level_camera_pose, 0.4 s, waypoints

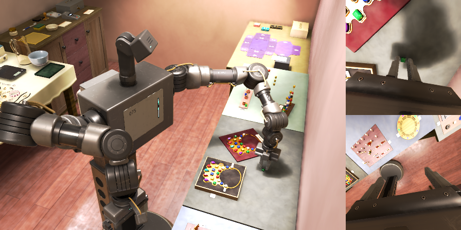R -122 802 548, 0 100 0, -66 0 -75, 110. L 460 1179 1154, -1 100 0, 88 1 -48, 21. Camera 1206, 0 60 80, 100 0 0
R470701387500600500434500425110 L615795539499600500588501452021

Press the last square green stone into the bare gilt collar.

R469701387500600500434500425110 L615795538500600500588500452021
